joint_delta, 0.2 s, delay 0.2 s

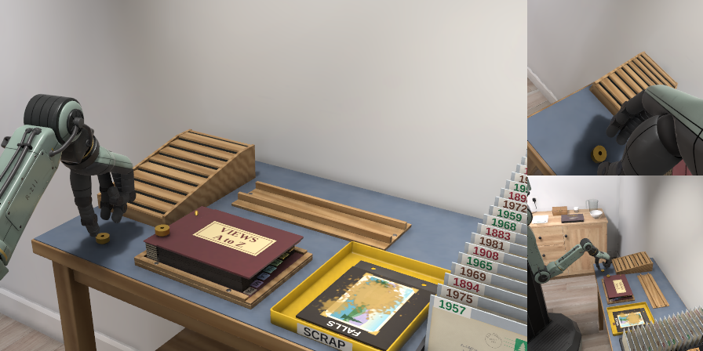R joints -59 0 122 0 -85 -1, 304 415 50, 0 0 -100, 50 86 0, 36, tips 19 28 149, 31 84 149, 8 84 150, -14 48 80. Torso joints 625. Base. Camera 394 -822 666, 14 90 -41, 99 -17 -2

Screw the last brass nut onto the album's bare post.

R497495492502514500501t499500500i500500500m500501500r500500500 B500500500
